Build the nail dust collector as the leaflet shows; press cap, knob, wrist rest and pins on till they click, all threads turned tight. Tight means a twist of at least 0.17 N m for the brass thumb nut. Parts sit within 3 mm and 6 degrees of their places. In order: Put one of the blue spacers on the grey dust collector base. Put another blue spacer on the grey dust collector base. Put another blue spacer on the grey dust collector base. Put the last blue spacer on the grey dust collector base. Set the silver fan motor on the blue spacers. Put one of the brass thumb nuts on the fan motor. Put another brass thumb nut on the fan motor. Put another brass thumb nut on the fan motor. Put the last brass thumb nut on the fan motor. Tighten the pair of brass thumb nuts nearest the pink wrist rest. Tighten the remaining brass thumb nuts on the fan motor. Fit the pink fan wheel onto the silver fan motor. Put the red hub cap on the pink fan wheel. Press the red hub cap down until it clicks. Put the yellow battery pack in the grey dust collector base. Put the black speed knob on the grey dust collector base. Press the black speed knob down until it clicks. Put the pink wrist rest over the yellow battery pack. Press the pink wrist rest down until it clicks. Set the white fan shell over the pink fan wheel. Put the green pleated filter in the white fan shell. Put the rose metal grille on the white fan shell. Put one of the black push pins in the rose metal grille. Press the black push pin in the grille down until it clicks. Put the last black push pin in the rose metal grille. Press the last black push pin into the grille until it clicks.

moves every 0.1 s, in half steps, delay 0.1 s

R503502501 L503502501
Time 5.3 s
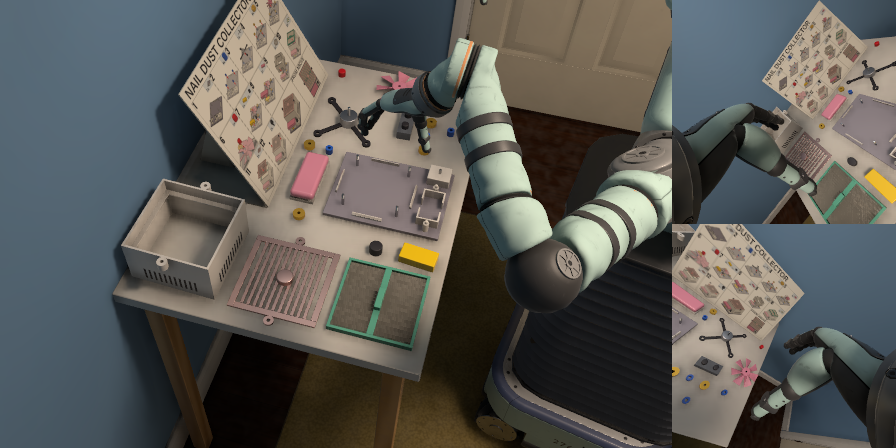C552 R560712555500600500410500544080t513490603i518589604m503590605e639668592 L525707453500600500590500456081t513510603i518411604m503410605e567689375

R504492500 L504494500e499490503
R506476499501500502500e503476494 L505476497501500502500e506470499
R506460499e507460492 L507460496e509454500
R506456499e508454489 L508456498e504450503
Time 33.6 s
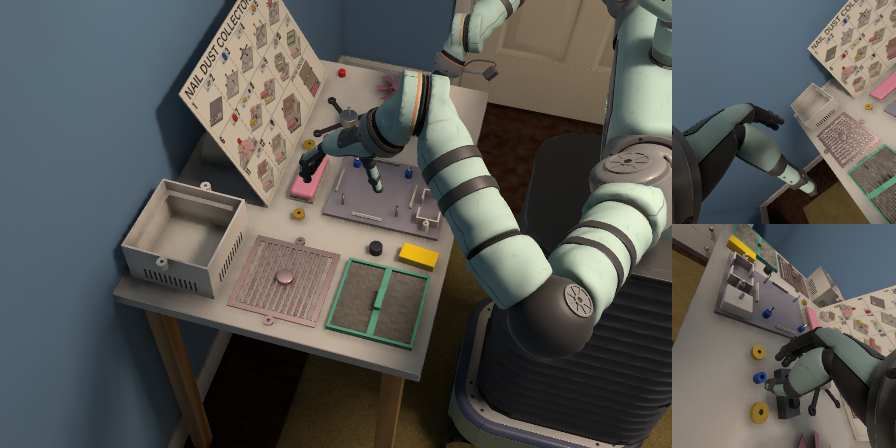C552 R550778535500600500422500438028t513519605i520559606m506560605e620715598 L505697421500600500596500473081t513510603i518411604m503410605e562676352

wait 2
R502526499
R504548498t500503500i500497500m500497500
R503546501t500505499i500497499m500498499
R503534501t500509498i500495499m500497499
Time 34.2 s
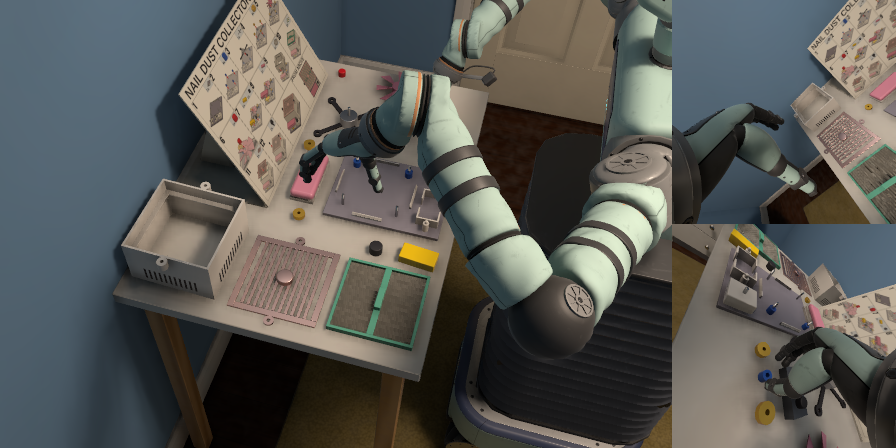C552 R550782535500600500422500438028t513519605i520559606m506560605e620718597 L505697421500600500596500473081t513510603i518411604m503410605e562676352

R503520501t500501500i500499500m499500500
R502508499t500503500i500498500m500498500
Rt501505499i500497499m500497499
Rt500500501i500498500m500499500
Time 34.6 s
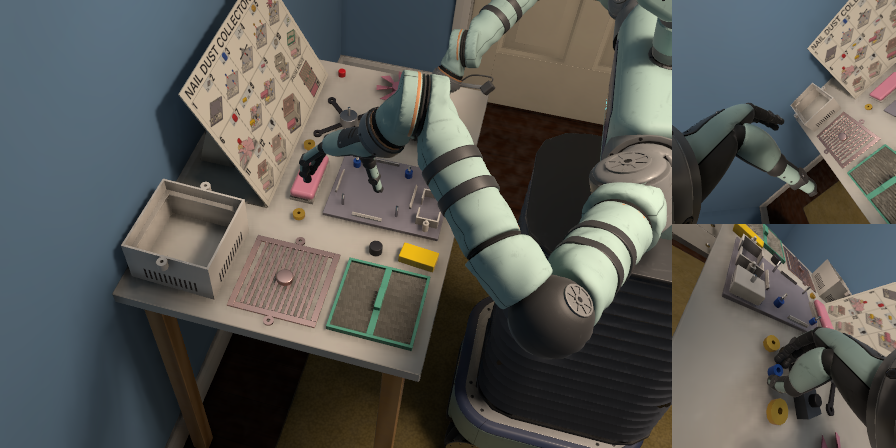C552 R550788535500600500422500438019t513524604i520556605m505557605e620721596 L505697421500600500596500473081t513510603i518411604m503410605e562676352

Rt500502501i500496501m500497501
Rt499501501i500497501m500497501
Rt500504500i500495500m500496501
Rt500505500i500493500m500495500
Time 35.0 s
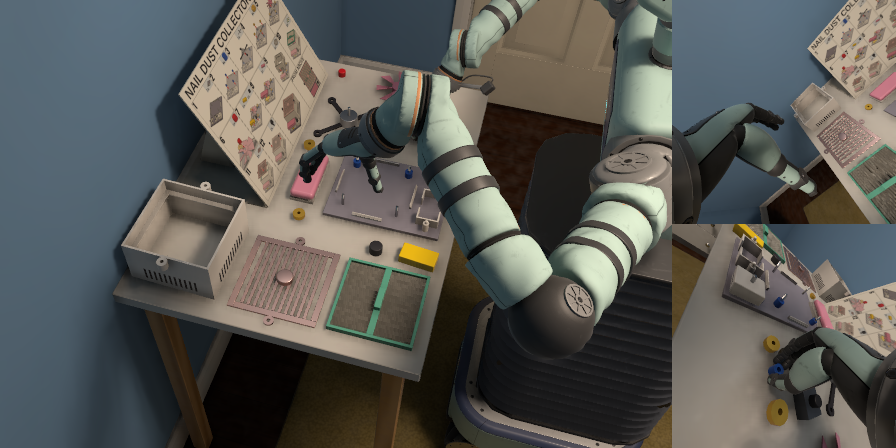C552 R550788535500600500422500438015t513526605i520553606m505555605e620721596 L505697421500600500596500473081t513510603i518411604m503410605e562676352

Rt500501500i500498500m500495500
Rt500502499i500498499m500499499
Rt501507497i499497498m500498498
Rt501511496i499496498m500498498
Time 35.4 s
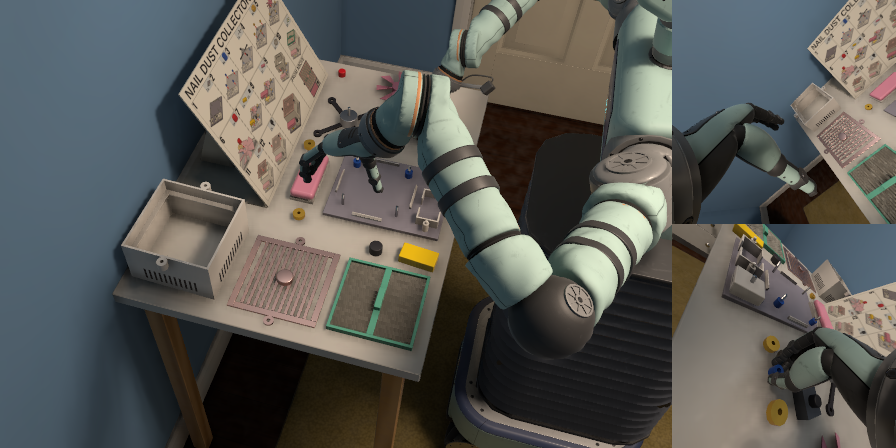C552 R550787535500600500422500438010t512527605i520549606m506550606e620721596 L505697421500600500596500473081t513510603i518411604m503410605e562676352

Rt501509498
Rm500497499
hold
hold
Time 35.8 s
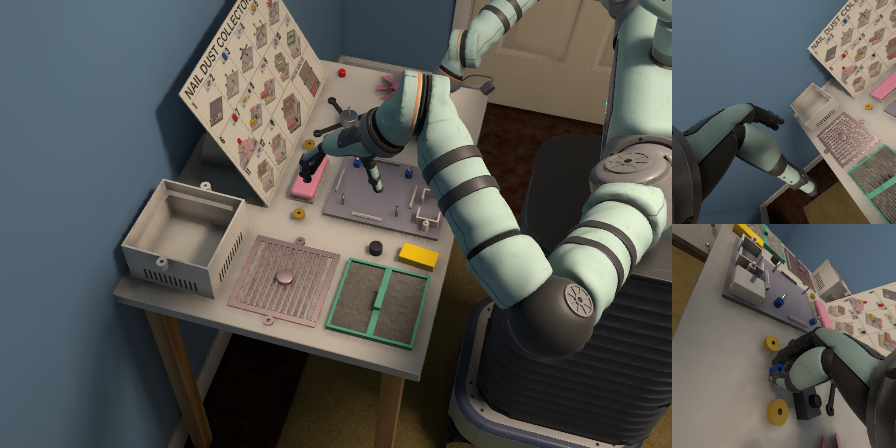C552 R550788535500600500422500438008t513529604i520549605m506551605e620721596 L505697421500600500596500473081t513510603i518411604m503410605e562676352

hold
R502482499
R500460491
R492450464497500499500
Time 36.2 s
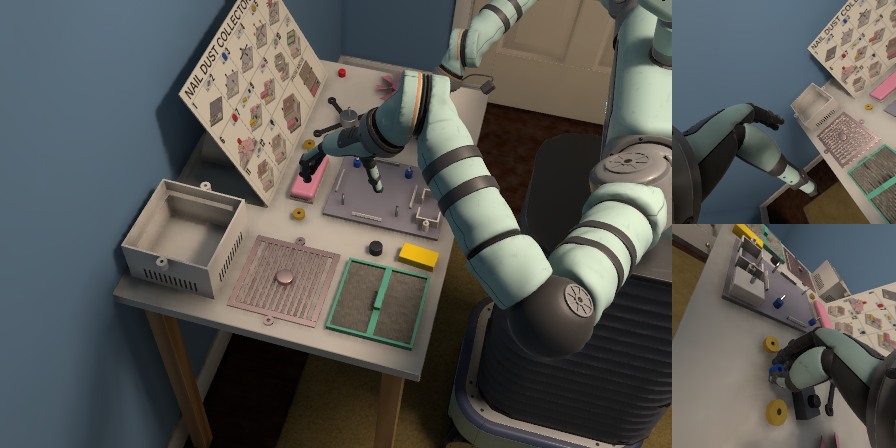C552 R550787535500600500422500438008t513529605i520549605m506551605e620720596 L505697421500600500596500473081t513510603i518411604m503410605e562676352

R480448434
R472462411
R467480397
R467488393
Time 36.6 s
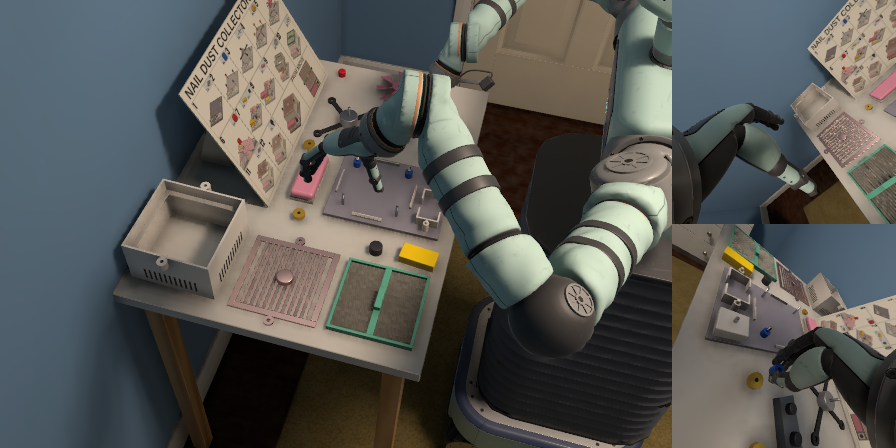C552 R547776525500600499422500438008t513529605i520549605m506551605e611721593 L505697421500600500596500473081t513510603i518411604m503410605e562676352

R470488394498500501500
R468488395t501509497i499495499m499496499
R469490396t501510496i499494498m499495498
R471498400499500503500t501511496
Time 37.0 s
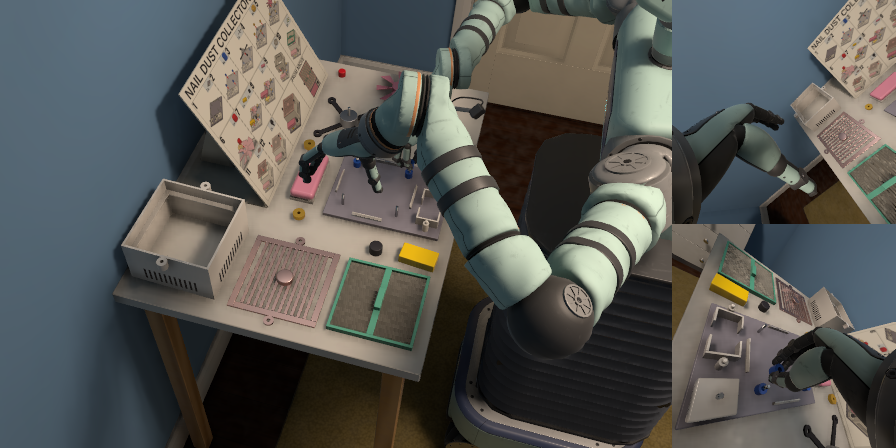C552 R538773499501600499422500438008t513529605i520549606m505551605e593729578 L505697421500600500596500473081t513510603i518411604m503410605e562676352

R475510411m500495498
R485520442496500502500t501510497
R493526474
R499518494
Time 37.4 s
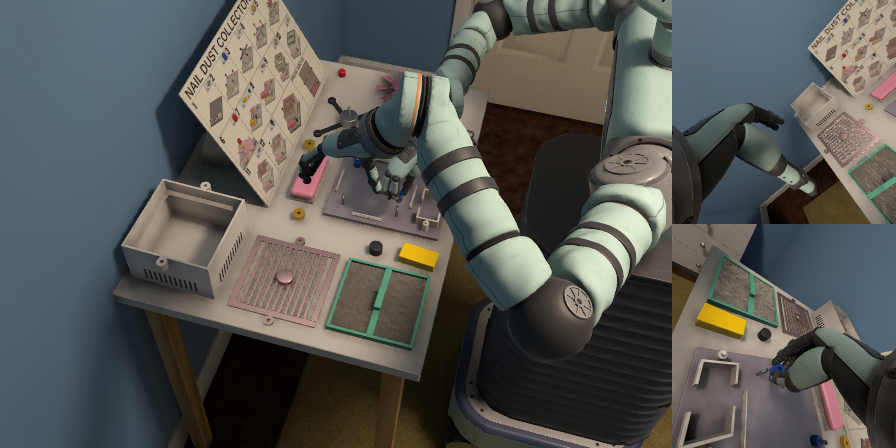C552 R533774480500600498422499438007t513530604i520549605m505551605e582733563 L504697421500600500596500473081t513510603i518411604m503410605e562676352

hold
hold
hold
hold
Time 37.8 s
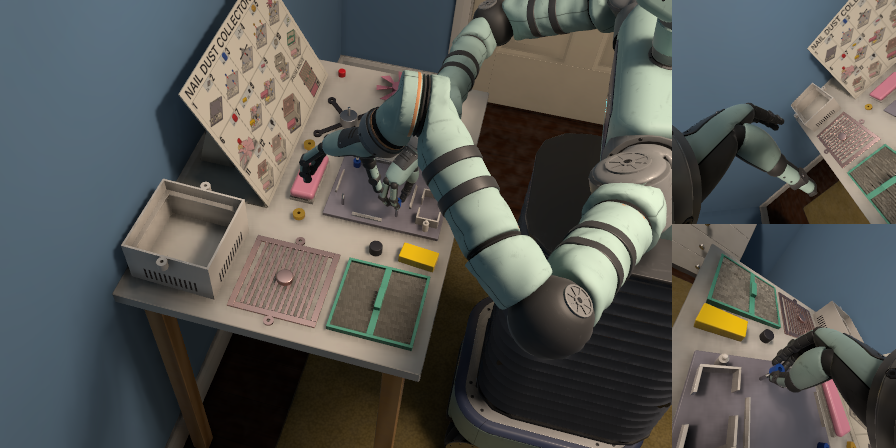C552 R532776479500600497422498438007t513530604i520549605m505551605e582735562 L505697421500600500596500473081t513510603i518411604m503410605e562676352

hold
hold
R502502504
hold
hold
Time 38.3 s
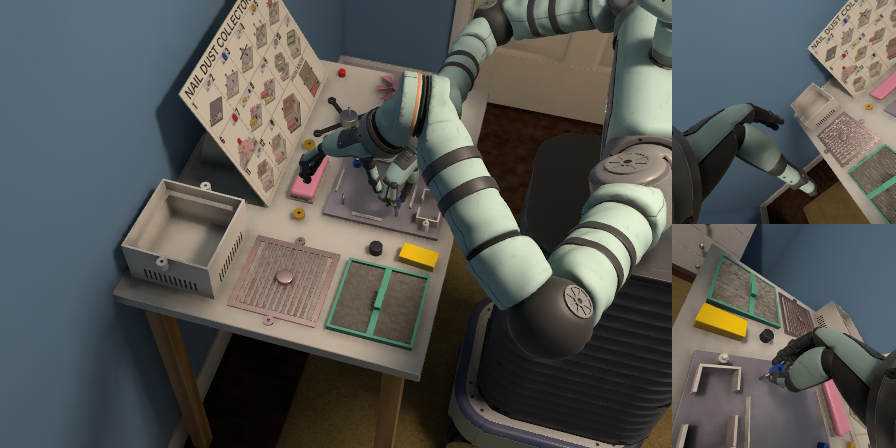C552 R532776479500600497422498438007t513530604i520549605m505551605e582735562 L505697421500600500596500473081t513510603i518411604m503410605e562676352

hold
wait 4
R505502502497500504500
R505504502496500505500
R504508503
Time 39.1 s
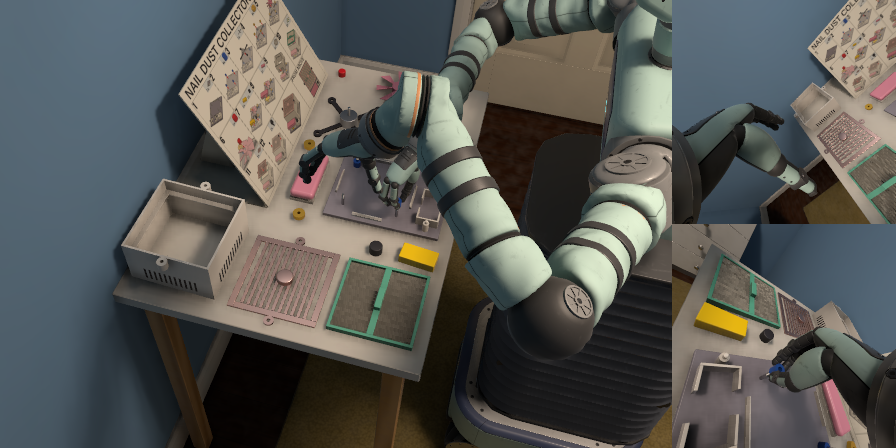C552 R532776479499600497422497438007t513530604i520549605m505551605e583735562 L505697421500600500596500473081t513510603i518411604m503410605e562676352

R503512501
R503514501
R503514501
R503512501
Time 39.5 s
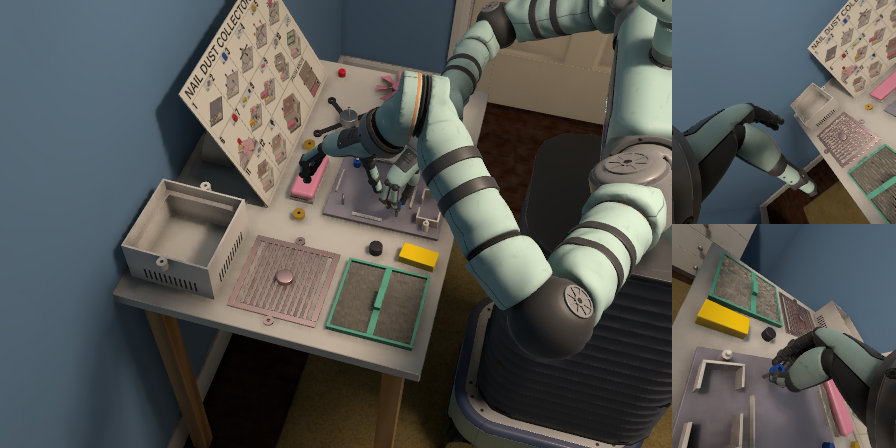C552 R532778479498600495422496438007t513530604i520549605m505551605e584737563 L505697421500600500596500473081t513510603i518411604m503410605e562676352

R503512501
R501512502
R501512502
R503512501
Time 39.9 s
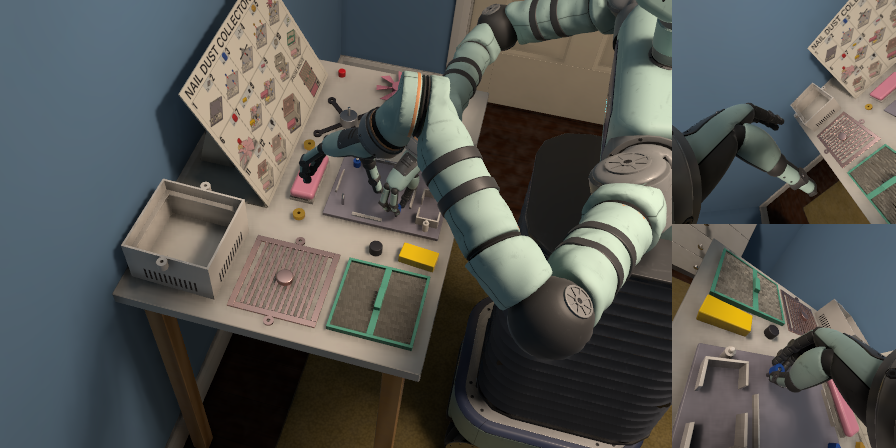C552 R532781479498600495422496438007t513530604i520549605m505551605e585738562 L505697421500600500596500473081t513510603i518411604m503410605e562676352

R503514501
R503514501
R501512502
R501512502
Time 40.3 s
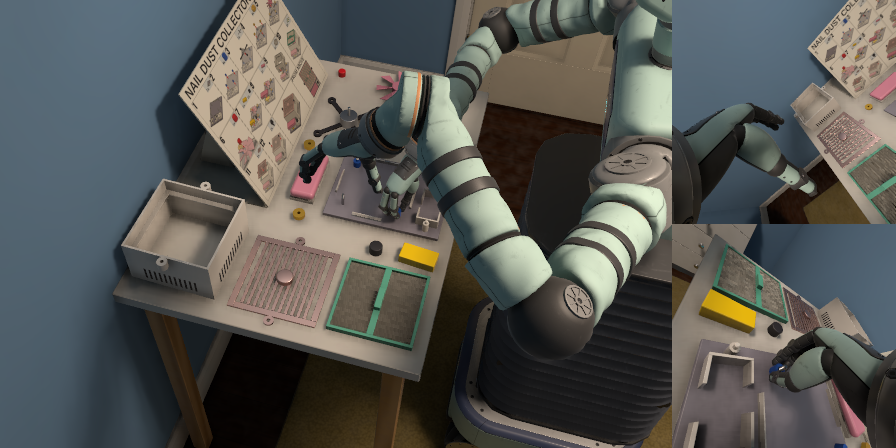C552 R533784479498600495422496438007t513530604i520549605m505551605e586739562 L505697421500600500596500473081t513510603i518411604m503410605e562676352

hold
R503504501
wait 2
R503502501t500506498i499496499m500497499
R503500501t500501500i500499500m500499500
Rt500499500i500501500m500501500
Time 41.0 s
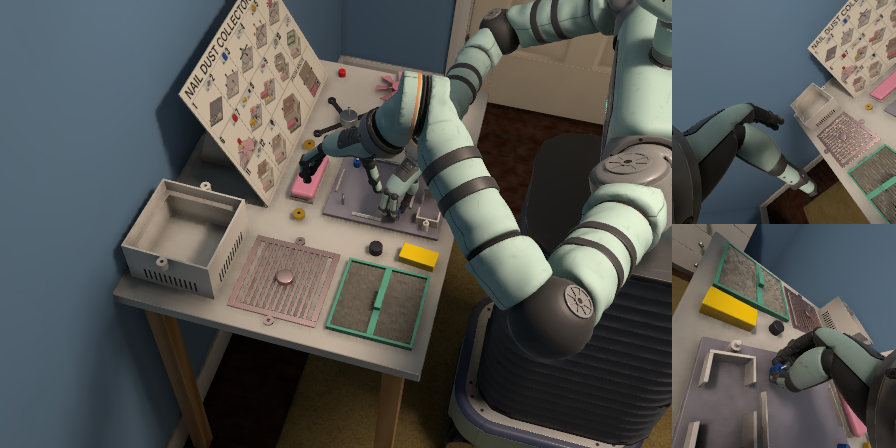C552 R533785479498600495422495438008t513530604i520549606m505551605e586740561 L505697421500600500596500473081t513510603i518411604m503410605e562676352

Rt500499500i500501500m500502500
R501500502t500498500i500502500m500502500
R501498502t500498500i500503500m500503500
R503494501t500493500i500508500m500507500
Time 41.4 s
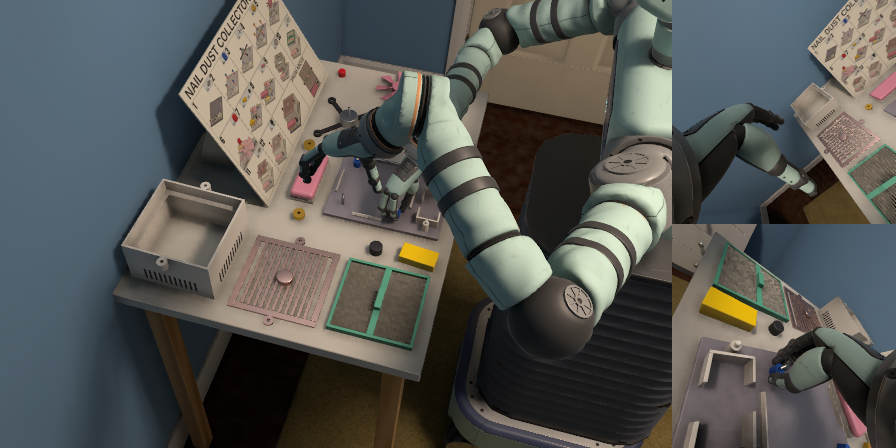C552 R532785479498600495422496438012t512527605i520551606m505553605e586740562 L505697421500600500596500473081t513510603i518411604m503410605e562676352

R503490501t500492500i500508500m500507500
R501486502m500504500
R501484502
R503490501
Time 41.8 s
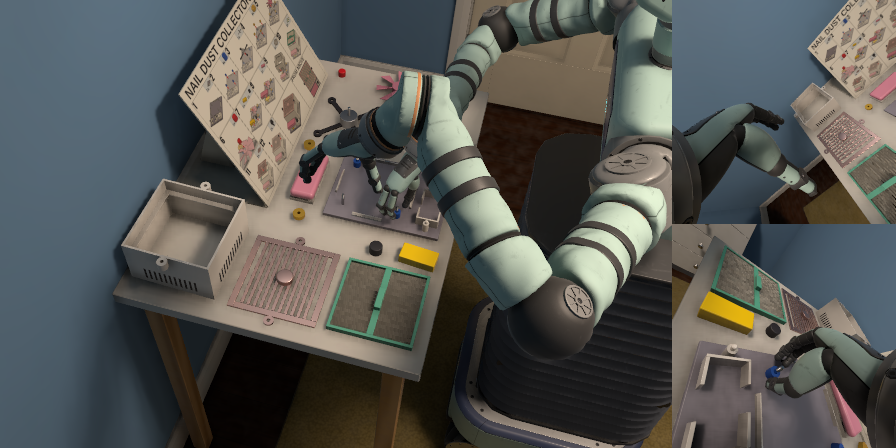C552 R532782479498600495422495438026t512521605i520559606m505560605e585739562 L505697421500600500596500473081t513510603i518411604m503410605e562676352

hold
hold
R504486507500502500500e493482508
R507470521500504500500
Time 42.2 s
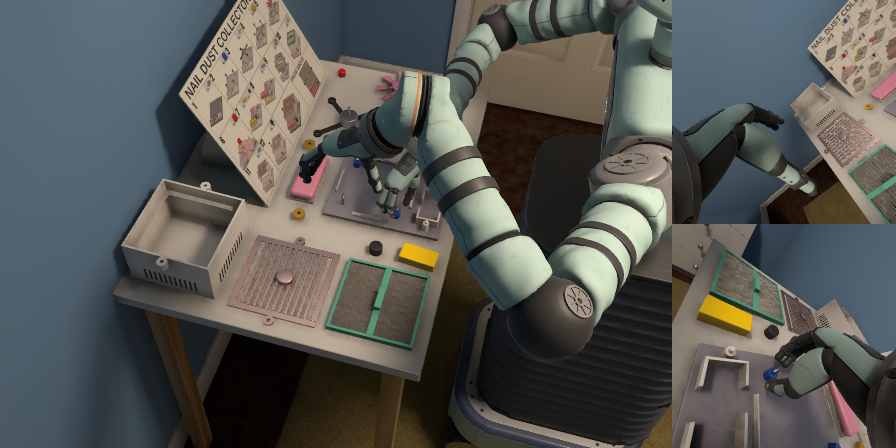C552 R533781479498600495422496438027t512519605i521559606m505559605e585738562 L505697421500600500596500473081t513510603i518411604m503410605e562676352

R518474554502508499500
R527488588502510499500
R531494604502510499500
R532496605502510499500
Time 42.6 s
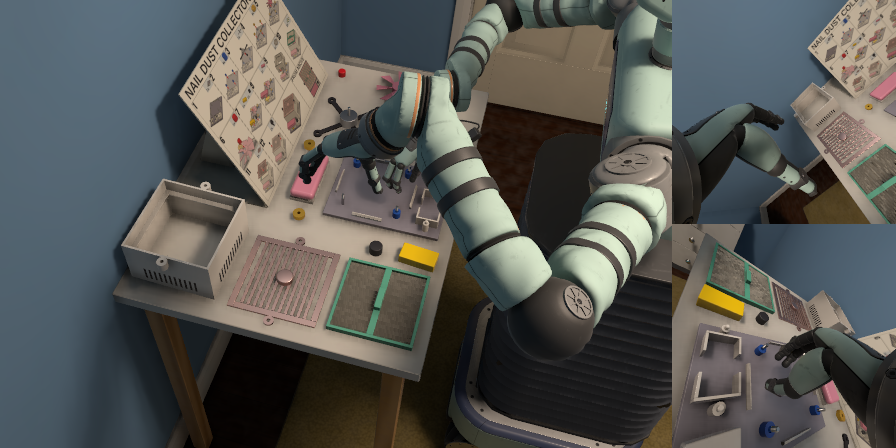C552 R536776493498600496418496443027t512519605i521559606m505559605e590734572 L505697421500600500596500473081t513510603i518411604m503410605e562676352

R534498604502510499500
R533496603502512499500
R531496604502512499500
R531498604502510499500
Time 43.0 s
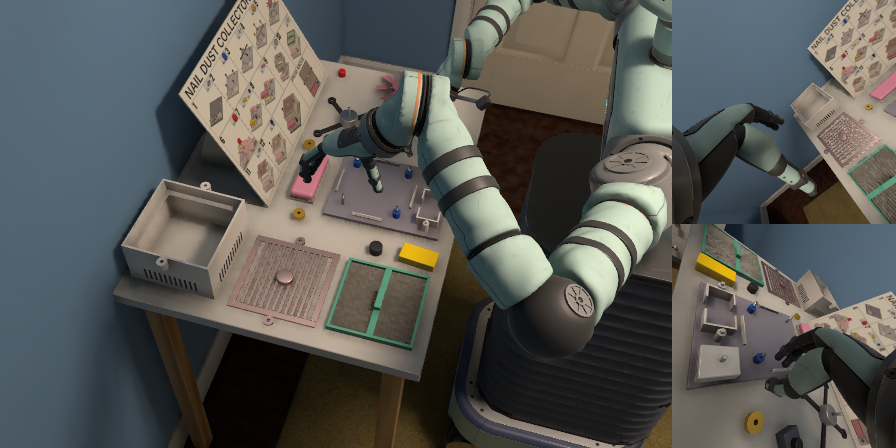C552 R543774516498600497413497450027t512519605i521559606m505559605e605727588 L505697421500600500596500473081t513510603i518411604m503410605e562676352

R531496604504510498500
R533496603503510496500
R531498604502510499500
R531500604502512499500
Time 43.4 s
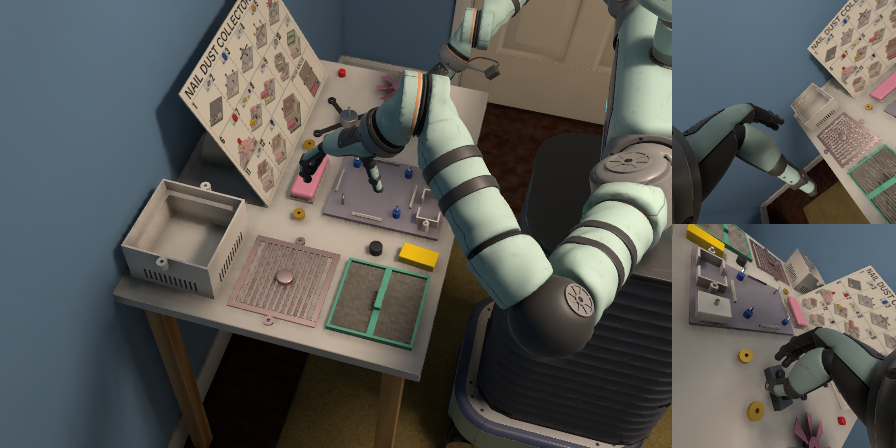C552 R550773539499600499410499457027t512519605i521559606m505559605e622714598 L505697421500600500596500473081t513510603i518411604m503410605e562676352

R530508597502512499500
R528518585502510499500
R519526556502506499500
R510528527502504499500
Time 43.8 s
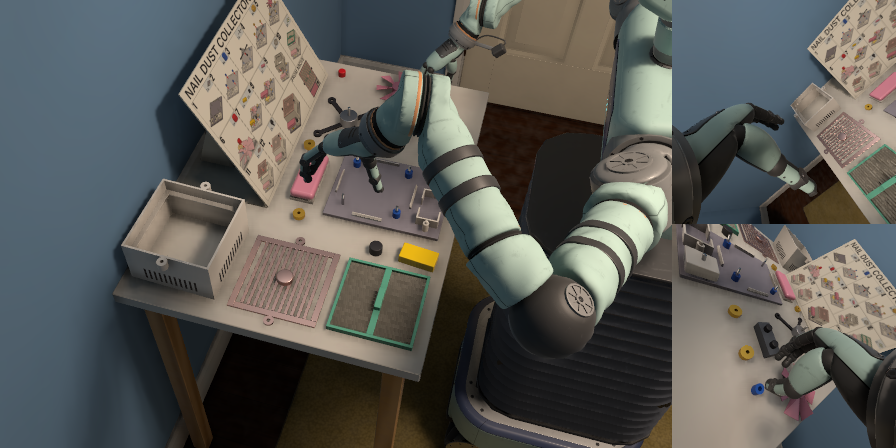C552 R556774558499600500407499464027t512519605i521559606m505559605e635702602 L505697421500600500596500473081t513510603i518411604m503410605e562676352

R503518510
hold
hold
hold
hold
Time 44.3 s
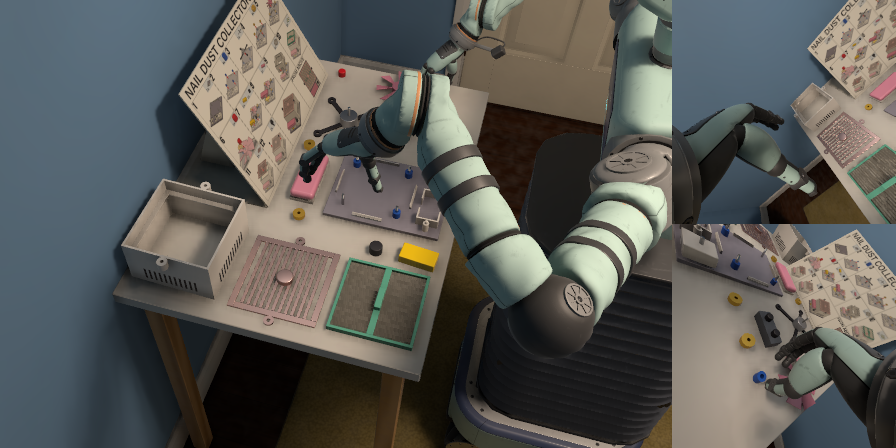C552 R557778561500600500406500465027t512519605i521559606m505559605e636703602 L505697421500600500596500473081t513510603i518411604m503410605e562676352

hold
R500502496
hold
hold
hold
